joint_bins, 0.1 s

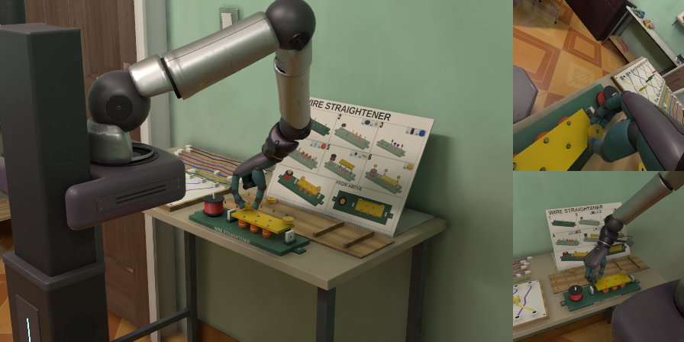R joints 34 67 42 95 -10 47 -113, 461 66 55, 0 -1 -100, -40 92 -1, 18, tips 15 30 124, 24 62 125, 6 65 125, -10 41 57, -22 41 52. Torso joints 766. Base. Camera -634 -1068 632, 67 68 -30, 71 -70 0

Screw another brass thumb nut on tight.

135 125 129 144 142 94 145 10 128 129 128 128 128 128 128 128 128 128 128 128 128 128 128 128 128 128 128
